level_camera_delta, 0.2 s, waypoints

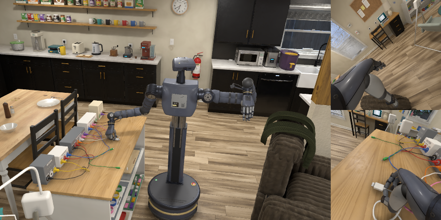R -403 1197 1929, 35 93 -12, -32 0 -95, 0, tips 18 36 106, 19 53 108, 6 44 69, -9 40 61, -21 39 55. L 553 725 1541, 0 100 0, 12 0 99, 96, tips 15 12 123, 21 -106 124, 4 -106 125, -13 -107 122, -28 -104 102. Base. Camera 1198, 2 42 91, 100 -4 0

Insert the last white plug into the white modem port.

R507491498t500503498i500498499m500500498r499501499l500501499 L500500500 B500500500
